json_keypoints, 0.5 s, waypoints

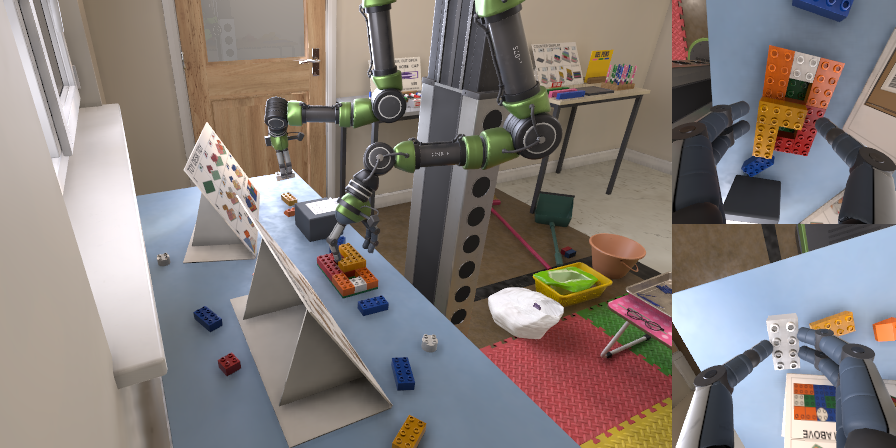R 280 -402 84, -12 1 -99, 16 99 -1, 26, tips 0 -21 144, 12 22 146, -12 22 146. L 297 159 77, -2 1 -100, 99 12 -2, 72, tips 0 44 145, 12 -45 146, -12 -46 146. Base. Camera 740 1000 660, -37 -80 -47, -91 42 1
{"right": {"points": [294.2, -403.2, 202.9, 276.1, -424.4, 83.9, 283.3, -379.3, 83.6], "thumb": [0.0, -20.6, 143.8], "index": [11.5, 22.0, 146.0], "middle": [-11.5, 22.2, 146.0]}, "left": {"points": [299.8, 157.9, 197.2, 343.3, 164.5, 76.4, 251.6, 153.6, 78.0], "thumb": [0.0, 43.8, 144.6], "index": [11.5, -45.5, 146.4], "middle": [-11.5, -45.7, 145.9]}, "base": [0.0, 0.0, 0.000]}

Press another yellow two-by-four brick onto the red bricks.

{"right": {"points": [258.3, -253.1, 242.4, 269.4, -264.2, 122.5, 284.8, -237.6, 125.4], "thumb": [0.0, -1.9, 136.8], "index": [11.5, 5.3, 140.1], "middle": [-11.5, 5.5, 140.2]}, "left": {"points": [303.1, 228.8, 204.4, 327.0, 271.4, 84.5, 275.8, 188.5, 84.4], "thumb": [0.0, 46.7, 144.8], "index": [11.5, -46.6, 146.4], "middle": [-11.5, -47.3, 146.8]}}
